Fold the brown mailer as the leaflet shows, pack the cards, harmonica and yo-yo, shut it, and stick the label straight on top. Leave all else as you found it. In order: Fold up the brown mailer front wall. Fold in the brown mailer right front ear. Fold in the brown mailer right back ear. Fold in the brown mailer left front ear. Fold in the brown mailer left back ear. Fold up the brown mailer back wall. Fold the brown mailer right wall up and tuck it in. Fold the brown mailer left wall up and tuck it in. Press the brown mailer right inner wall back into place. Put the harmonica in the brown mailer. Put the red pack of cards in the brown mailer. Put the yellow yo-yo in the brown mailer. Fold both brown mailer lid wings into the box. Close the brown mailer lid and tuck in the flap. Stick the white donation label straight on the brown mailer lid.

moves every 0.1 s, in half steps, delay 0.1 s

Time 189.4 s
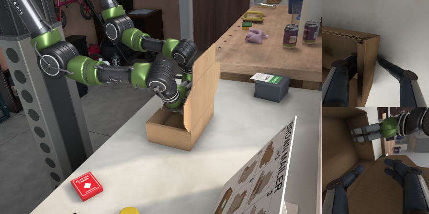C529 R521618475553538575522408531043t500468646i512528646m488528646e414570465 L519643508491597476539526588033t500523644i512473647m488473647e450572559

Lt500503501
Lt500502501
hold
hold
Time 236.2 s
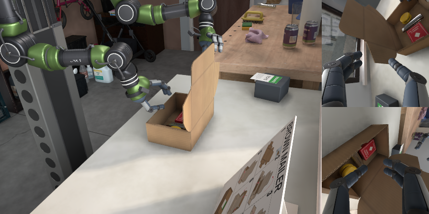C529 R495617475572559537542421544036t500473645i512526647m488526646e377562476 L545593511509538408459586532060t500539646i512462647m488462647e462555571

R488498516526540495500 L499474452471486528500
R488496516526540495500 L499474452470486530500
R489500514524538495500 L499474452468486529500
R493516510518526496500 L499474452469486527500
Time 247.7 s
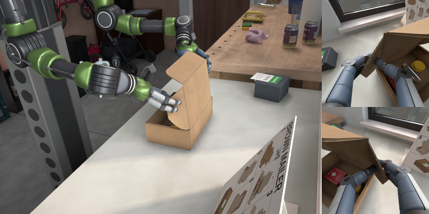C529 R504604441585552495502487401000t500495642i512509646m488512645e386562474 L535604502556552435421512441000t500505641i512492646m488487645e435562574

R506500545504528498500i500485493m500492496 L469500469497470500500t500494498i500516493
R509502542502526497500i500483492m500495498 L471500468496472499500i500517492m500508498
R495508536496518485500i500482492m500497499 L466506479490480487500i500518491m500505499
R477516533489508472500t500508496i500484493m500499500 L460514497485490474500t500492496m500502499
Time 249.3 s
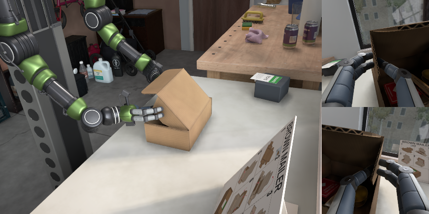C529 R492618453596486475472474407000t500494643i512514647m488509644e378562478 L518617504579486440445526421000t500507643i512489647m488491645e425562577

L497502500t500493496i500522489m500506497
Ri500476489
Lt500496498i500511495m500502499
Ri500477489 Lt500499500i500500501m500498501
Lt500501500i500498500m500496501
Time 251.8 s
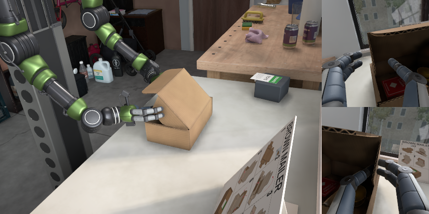C529 R492618454596486475473474407000t500494644i512512646m488509645e378562478 L512617507579487440445527421059t500539645i512462646m488463647e420562580

R500500503t500505497i500478488m500494496 L468494526514516488500
L490496520524524481500
L502498517530528477500
Rt500507497m500498499 L506498515531530476500
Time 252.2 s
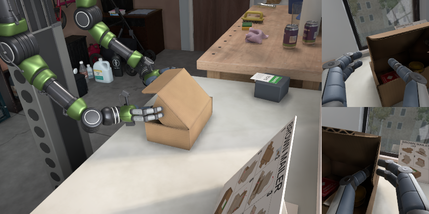C529 R492618454596486475473474407000t500493643i512511646m488507643e378562478 L505616512572487432440538430059t500539645i512462646m488463647e413561580

L506498515531530476500
L506498515530530477500
L509498514531530479500
L515496514532530477500
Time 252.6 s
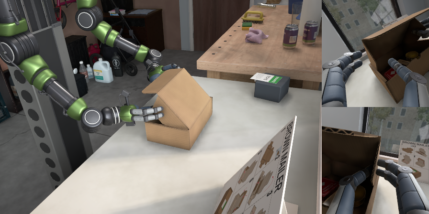C529 R492618454596486475473474407000t500493643i512511646m488507643e378562478 L506616514557491418436558450059t500539645i512462646m488463647e417561578

L520496510532530477500
L530496507531530476500
L540496503530530477500
L552496501531530479500
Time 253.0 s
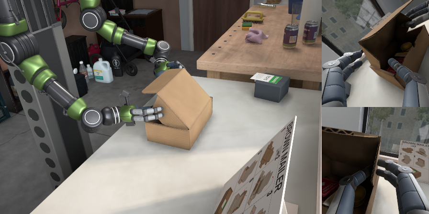C529 R492618454596486475473474407000t500493643i512511646m488507643e378562478 L509616515543500410438572471059t500539645i512462646m488463647e421562577

L562496497531530479500
L564496488532530477500
L558498479532530477500
L547500468532530477500
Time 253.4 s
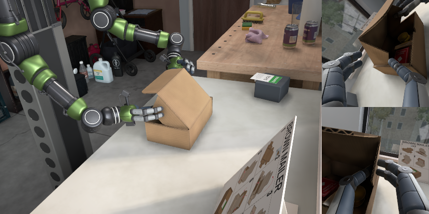C529 R492618454596486475473474407000t500493643i512511646m488507643e378562478 L518616514526512404445583496059t500539645i512462646m488462647e434562576

L533500460531530479500
L522500454533530480500
L516500449533530480500
L513500457526526482500
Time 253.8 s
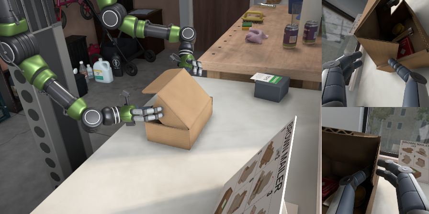C529 R492618454596486475473474407000t500493643i512511646m488507643e378562478 L525617507510530405460588524059t500539645i512462646m488462647e447560572

L506498472516516489500
hold
hold
hold
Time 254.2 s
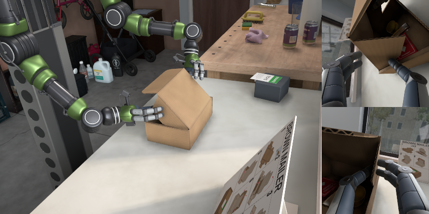C529 R492618454596486475473474407000t500493643i512511646m488507643e378562478 L526617503503539408468588536060t500539645i512462646m488462647e449559570

hold
Rt500514494i500474486m500493497 L501518506
Rt500512495i500479489 L504532511
Rt500504498i500493497m500498499 L504530511
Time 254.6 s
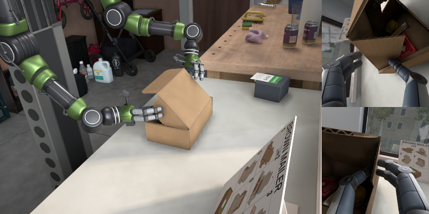C529 R492618454596486475473474407000t500493643i512511646m488506643e378562478 L527619503503539408468588536059t500538645i512462646m488462647e450559570

Rt500499500i500501500m500501500 L502516507500500500500
Rt500497500i500502500m500503500 Lt500505501
Rt500496500i500503500m500504500 Lt500507501
Rt500495500i500503499m500504500 Lt500509501
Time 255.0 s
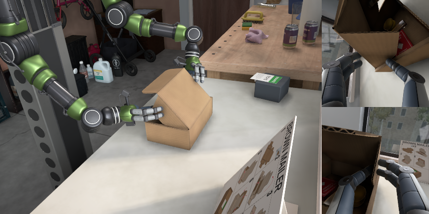C529 R492618454596486476473473407005t500490644i512515646m488510643e378562478 L527621504503539408468588536054t500533645i512462646m488462647e451559570

Rt500485501i500512500m500514502 Lt500510501
Rt500480502i500518501m500520503 Lt500511501
Rt500483502i500514501 Lt500513502i500501501
Rt500490501m500511501 Lt500513502
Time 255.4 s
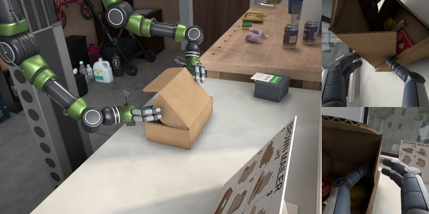C529 R492618454596486476473473408039t500472645i512529647m488527646e378562478 L528621504503539408468588536055t500534645i512461646m488462647e452559570

Rt500495500 Lt500514501
Lt500515501
Lt500516501
Lt500517500
Lt500517500
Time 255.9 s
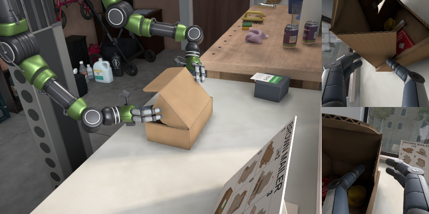C529 R492618454596486476473473408047t500467645i512532647m488531646e378562478 L528620504503539408468588536056t500535646i512462647m488462647e452559570

Lt500518500i500501499
Lt500519500
R497500500
R490498503 L494510501500502497500t500520500
R470498510 L489512502501506486500t500520499
R449496521 L484516501501512473500t500521499
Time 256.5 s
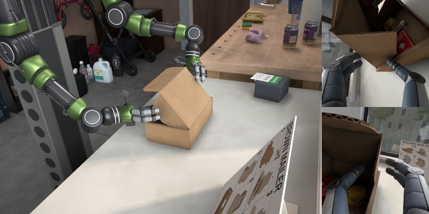C529 R492618454596486476473473408047t500467645i512532647m488531646e376562479 L528620504503539408469588536056t500536645i512462646m488462647e451559570

R434494528 L477518500502516464500t500522499
R430492530499500502500 L476520502503516460500
R440490530490502513500 L474522501501518458500t500524500i500504500
R451488531482504524500 L474524501503518460500t500525500
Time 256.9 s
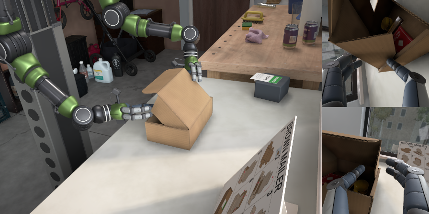C529 R481617459596487476473473408047t500467645i512532647m488531646e365560484 L526620504503539408491592538057t500534645i512459646m488462647e445560571

R460484530473506532500 L477524500502514471500t500527500i500506500
R463482529472508534500 Lt500529499
R464482528471508535500 L487524500t500531499i500506500
R464482528471508535500 Lt500532499
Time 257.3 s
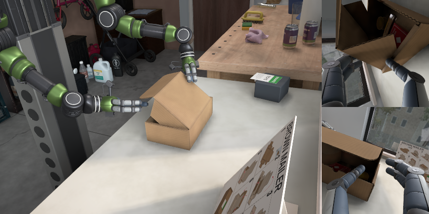C529 R473615464596502473477455414047t500467645i512532647m488531646e349555486 L524621504504539408508592539054t500533645i512461647m488462647e441561572

R468484523474508531500 Lt500533499i500505500
R474486518478508526500 Lt500535498i500505500
R480488517482506521500 Lt500536498
R482488517484504521500 Lt500537498
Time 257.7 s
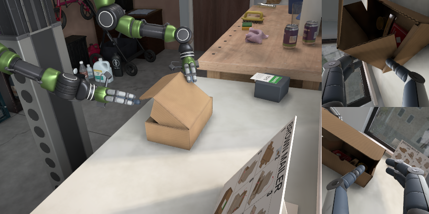C529 R468613468594515468483439423047t500467645i512532647m488531646e338550478 L524620504504539408508592539054t500533645i512462647m488462647e441561572

R484490515486504519500 Lt500538497
R485490514487504518500
R485492514485506516500 Lt500538496
R481490518483506520500 Li500504499
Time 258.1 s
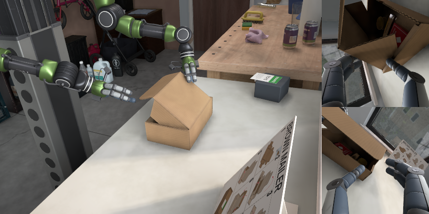C529 R464612471591522465489431429047t500467645i512532647m488531646e335548469 L524620504504539408508592539054t500534645i512462647m488462647e441561572

R478486526476506525500
R476478535468504526500
R479472547463500522500
R491466561462492511500
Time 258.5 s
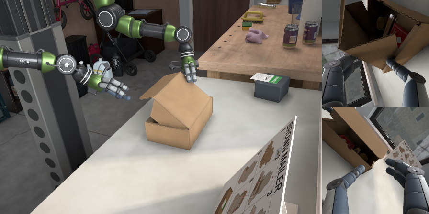C529 R460609477587529460499420440047t500467645i512532647m488531646e341548452 L524620504504539408508592539055t500534645i512463646m488462647e441561572

R506464572463484499500 Li500503500
R522466574464478491500
R538472569464478485500
R555476557462480484500 Li500502500
